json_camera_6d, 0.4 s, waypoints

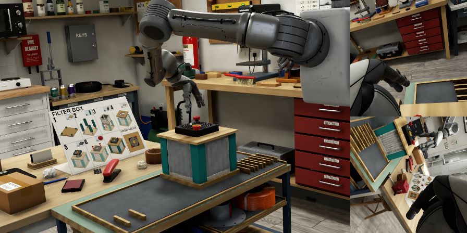R 522 -219 2177, -33 74 58, -77 14 -62, 25, tips 14 22 134, 16 80 135, 7 47 80, -11 43 71. L 81 -39 1810, 32 94 9, -40 22 -89, 104, tips 9 10 133, 26 -113 135, 7 -112 135, -11 -43 71. Base. Camera 617, -7 -98 -21
{"right": {"position": [0.522, -0.219, 2.177], "rotation": [0.546, 0.653, -0.525, -0.769, 0.142, -0.623], "gripper": 0.025, "thumb": [0.014, 0.022, 0.134], "index": [0.016, 0.080, 0.135], "middle": [0.007, 0.047, 0.080], "ring": [-0.011, 0.043, 0.071]}, "left": {"position": [0.081, -0.039, 1.810], "rotation": [0.860, -0.247, -0.447, -0.399, 0.220, -0.890], "gripper": 0.104, "thumb": [0.009, 0.010, 0.133], "index": [0.026, -0.113, 0.135], "middle": [0.007, -0.112, 0.135], "ring": [-0.011, -0.043, 0.071]}, "base": [0.000, 0.000, 0.000]}

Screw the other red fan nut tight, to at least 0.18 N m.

{"right": {"position": [0.522, -0.219, 2.177], "rotation": [0.546, 0.653, -0.525, -0.769, 0.142, -0.623], "gripper": 0.025, "thumb": [0.014, 0.022, 0.135], "index": [0.016, 0.079, 0.135], "middle": [0.007, 0.047, 0.080], "ring": [-0.011, 0.044, 0.070]}, "left": {"position": [0.081, -0.040, 1.810], "rotation": [0.822, -0.124, -0.556, -0.525, 0.216, -0.823], "gripper": 0.076, "thumb": [0.011, -0.005, 0.134], "index": [0.026, -0.096, 0.136], "middle": [0.007, -0.095, 0.135], "ring": [-0.011, -0.043, 0.071]}, "base": [0.000, 0.000, 0.000]}
